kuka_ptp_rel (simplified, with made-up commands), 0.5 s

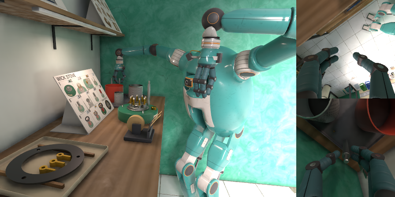R joints 128 123 -126 65 107 -82 -45, 262 -748 133, 1 2 -100, 99 13 2, 25, tips 0 -22 145, 12 20 147, -12 21 147. L joints 127 93 -88 119 -66 92 -112, 402 287 257, 1 0 -100, -96 -27 -1, 35, tips 0 27 145, 12 -25 146, -12 -25 147. Torso joints 434. Base. Camera 919 722 386, -53 -81 -24, -84 54 4

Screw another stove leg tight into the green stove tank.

R: PTP_REL {A1 0.01, A2 -0.04, A3 -0.06, A4 -0.05, A5 0.04, A6 0.02, A7 -0.03}
R: GRIP(8.4)
R: SET_thumb({thumb_x 0.0, thumb_y 8.6, thumb_z 0.0})
R: SET_index({index_x 0.0, index_y -8.9, index_z 0.0})
R: SET_middle({middle_x 0.0, middle_y -9.4, middle_z 0.1})
L: GRIP(35.1)
